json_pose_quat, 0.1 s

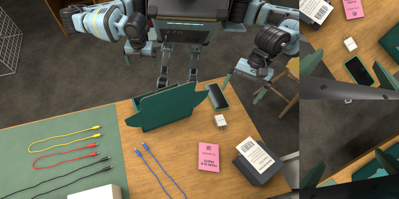R 394 -177 137, 0 0 -100, 0 100 0, 110. L 526 231 172, 39 -15 -91, -41 -91 -2, 110. Base. Camera 922 -9 763, -48 -14 -87, -17 98 -7
{"right": {"position": [0.394, -0.177, 0.137], "rotation": [0.001, -0.001, -1.000, -0.001], "gripper": 0.110}, "left": {"position": [0.526, 0.231, 0.172], "rotation": [0.034, 0.954, -0.210, 0.210], "gripper": 0.110}, "base": [0.000, 0.000, 0.000]}

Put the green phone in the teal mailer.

{"right": {"position": [0.394, -0.177, 0.138]}, "left": {"position": [0.496, 0.246, 0.180], "rotation": [0.027, 0.974, -0.177, 0.136]}}
